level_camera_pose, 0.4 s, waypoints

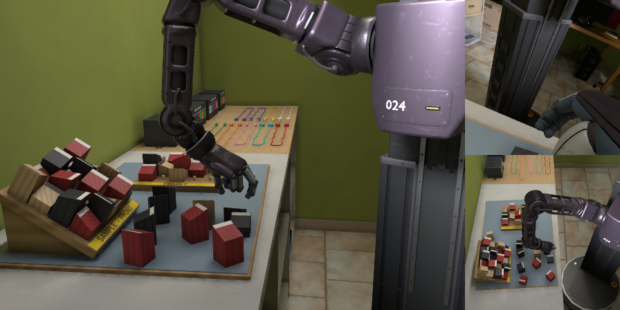R -2 311 886, 10 95 30, 95 0 -30, 47, tips 13 9 105, 20 69 105, 6 69 105, -9 34 56, -18 33 50. Base. Camera 393, -1 25 97, 100 2 0
R500578472510595530595500470047t500500500i500500500m500500500r500500500l500500500 B500500500

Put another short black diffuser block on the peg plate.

R499585472509595529596500470045t500503500i500498500m500498500r500500499l501500499
